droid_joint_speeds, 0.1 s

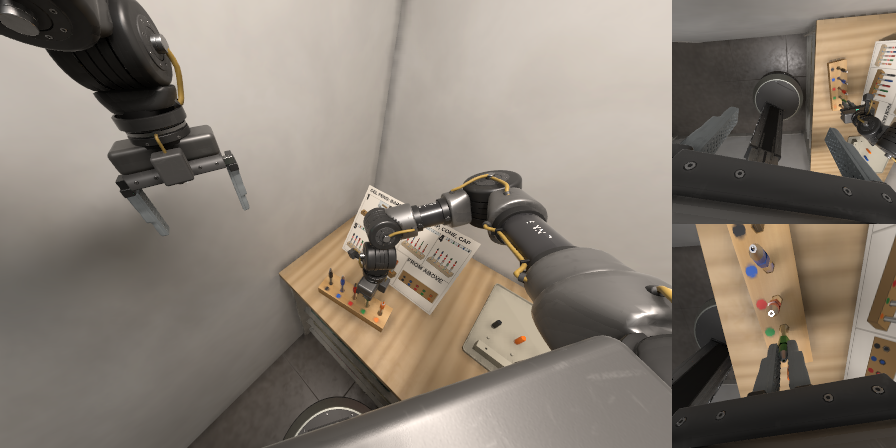R joints 76 30 -107 110 -71 -20 127, 425 -203 122, 1 0 -100, 66 -75 0, 11. L joints 138 18 -110 109 -69 47 -164, 430 119 542, -8 -2 -100, 25 -97 0, 110. Torso joints 891. Base. Camera 128 -20 787, 67 -17 -72, -24 -97 0

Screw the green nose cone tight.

[0.01, -0.01, 0.00, -0.02, 0.01, 0.01, 0.36, 0.93, 0.00, 0.01, 0.00, 0.00, 0.00, 0.00, 0.00, 0.00, 0.000, 0.000, 0.000, 0.00]
